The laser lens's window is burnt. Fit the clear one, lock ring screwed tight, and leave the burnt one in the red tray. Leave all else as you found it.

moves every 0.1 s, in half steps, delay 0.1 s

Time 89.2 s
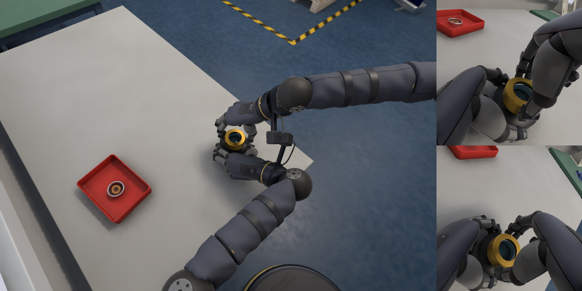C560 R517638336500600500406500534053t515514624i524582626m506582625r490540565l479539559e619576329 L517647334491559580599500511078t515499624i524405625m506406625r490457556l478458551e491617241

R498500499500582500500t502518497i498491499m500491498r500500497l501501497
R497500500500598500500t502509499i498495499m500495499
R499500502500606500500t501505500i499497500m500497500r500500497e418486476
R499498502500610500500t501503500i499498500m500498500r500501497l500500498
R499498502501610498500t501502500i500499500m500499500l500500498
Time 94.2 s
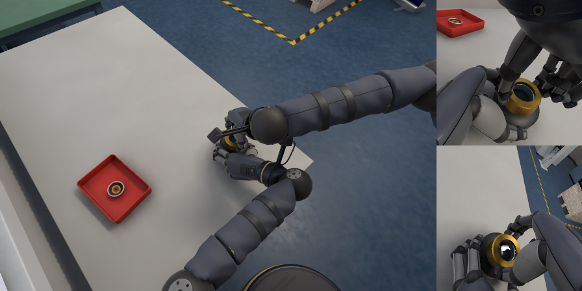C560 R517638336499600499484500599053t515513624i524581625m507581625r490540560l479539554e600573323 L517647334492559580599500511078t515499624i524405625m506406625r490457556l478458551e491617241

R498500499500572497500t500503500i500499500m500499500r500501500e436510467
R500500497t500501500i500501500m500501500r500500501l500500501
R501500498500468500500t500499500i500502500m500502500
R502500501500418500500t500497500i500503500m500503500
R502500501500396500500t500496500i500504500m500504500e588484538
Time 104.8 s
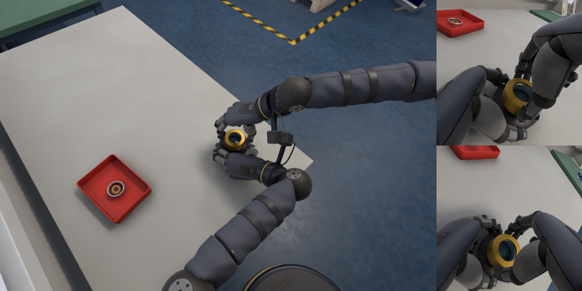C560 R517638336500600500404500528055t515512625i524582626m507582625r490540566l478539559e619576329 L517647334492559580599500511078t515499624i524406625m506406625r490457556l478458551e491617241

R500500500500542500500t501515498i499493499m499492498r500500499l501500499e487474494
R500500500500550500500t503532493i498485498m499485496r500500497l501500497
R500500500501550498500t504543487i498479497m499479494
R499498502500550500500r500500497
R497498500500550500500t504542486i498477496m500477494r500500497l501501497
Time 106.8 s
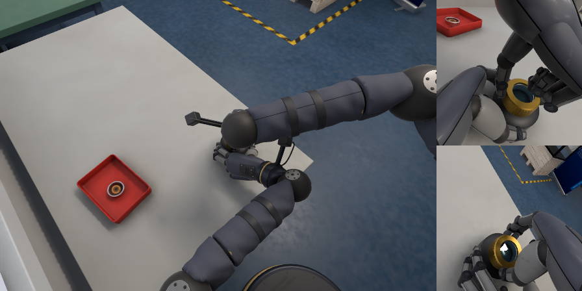C560 R516638336499600501523499597051t508514624i525579625m507581625r490542556l478542551e589572318 L517647334494559581600499508078t514499624i525406625m506406626r490457556l478458551e490617241

Rt517538489i496482497
R500498500500504500500
Rt516535491i497484497m499482495 Lt504459495i498523500m499520498
Rt508516498i498492499m499491498 Lt502481500i499510501m500509500
Rt499500500i501500500m500500501 Lt500501500i500499500m500499500
Rt500498500i500502500m500502500 Lt500502500i500498500m500498500
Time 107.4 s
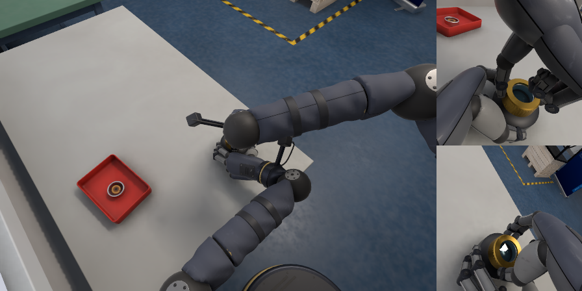C560 R516638336499600501523500597052t509513624i525580626m507581625r490542556l478542551e589572318 L517647334494559581600499508079t514499624i525405625m507406626r490457556l478458551e490617241

Rt500497500i500503500m500503500 Lt500503500i500497500m499497500
Rt501497500i499504500m500504500 Lt500503500i500496500m500496500
Rt503490500i499509500m500509500r500498502l500499502 Lt501510499i500492500m500491500r500502502l500501501
Rt505492500m500507500r500498506l500499503 Lt501511498i499492499m500491499r500502506l500501503
R500498500t505495500i499505500m500503499r500500505l501497504 Lr500500505l501503504
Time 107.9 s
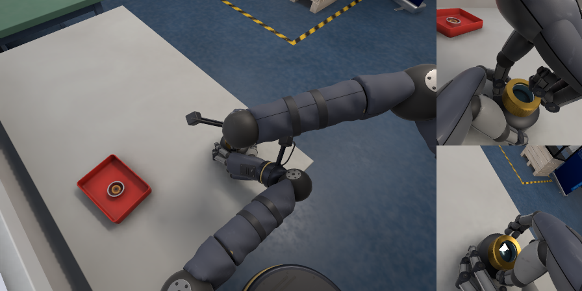C560 R516638336499600501524500597067t510506624i525587626m507589626r490541557l478541552e589572318 L517647334493559580600499509095t514508624i525397625m506398626r490459557l478459551e491617241

R500488500t504500500r500500503l501499505 Lt501502500r500501504l501502506
R501474498r500500502l500500503 Lr500500502l500500503
R506460500r500500502l500500503 L501498498r500500502l500500503
R513448503t501499500i500501500m500502500r500500502 L500496497r500500502e501510496
R528438508t501490500i500510500m500510500r500500502 L501490490r500500502l501501502e502520491
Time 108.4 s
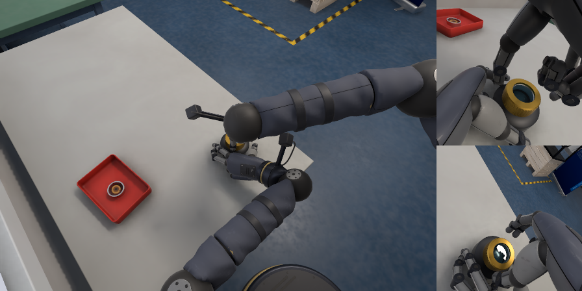C560 R517632336499600501524500597071t514504624i524590626m507589625r490541563l478539558e590569318 L517647334493559581600500509096t515512623i524394624m506394625r490459563l478461557e491617241

R545434512t501484499i500513500m500517500r500500502l501500501 L501484483500498500500r500500502l501500502e502524488
R555434515r500500502 L502474476r500500502e496514489
R558442515i500507499 L500466469500498503500e488496493
R548456512r500499501l500500501 L497464466495496503500
R532472509 L493462471489496501500
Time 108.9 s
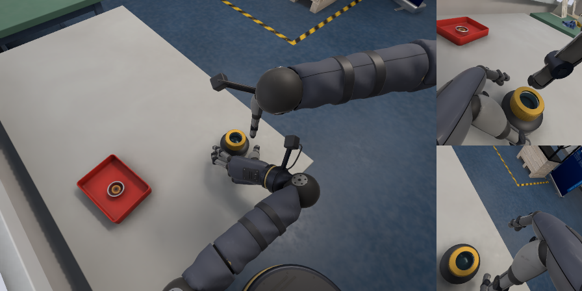C560 R530615340499600501524499597096t515488623i524604625m507606625r490541565l479539559e603560321 L517641327491559580599501511096t515512623i524394624m506394625r490459565l479461560e489621238

R516486506 L486462480483498499500
L479466488477500496500
L476466491474500497500e485456508
Re500494497 L475466492473500498500e488450511
L478466495473500498500e492460509
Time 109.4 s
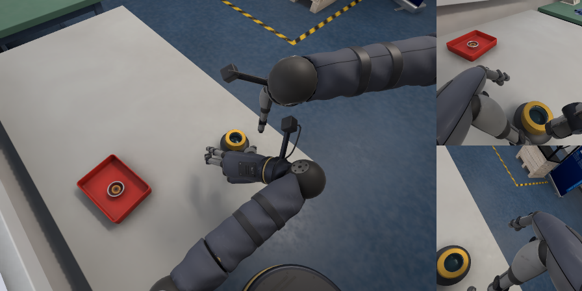C560 R533612341499600501524500597096t515488623i524604625m507607625r490540566l479539560e608558321 L512631322491574567599501512096t515512623i524394624m506394625r490459565l479461560e486613239

L481472495476500498500e495460509
L485480496483500499500e493464505
L490486497488500498500e495470503
L496494499493500499500e497480503
hold
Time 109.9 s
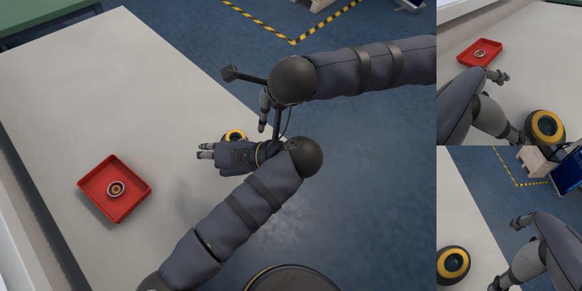C560 R533612341499600501524500597096t515488623i524604625m507607625r490540566l479539560e608557321 L508626320493585553599501512096t515512623i524394624m506394625r490459565l479461560e484603241

hold
hold
hold
hold
hold
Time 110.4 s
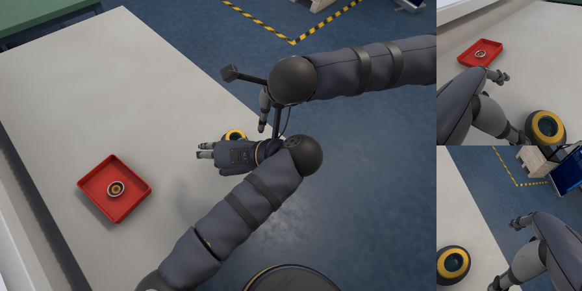C560 R533612341499600501524500597096t515488623i524604625m507607625r490540566l479539560e608557321 L508626321493585552599501512096t515512623i524394624m506394625r490459565l479461560e484602241

hold
hold
hold
hold
hold
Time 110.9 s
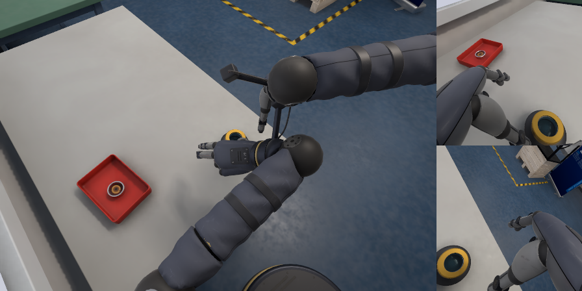C560 R533612341499600501524500597096t515488623i524604625m507607625r490540566l479539560e608557321 L508626321493585552599501512096t515512623i524394624m506394625r490459565l479461560e484602241

done
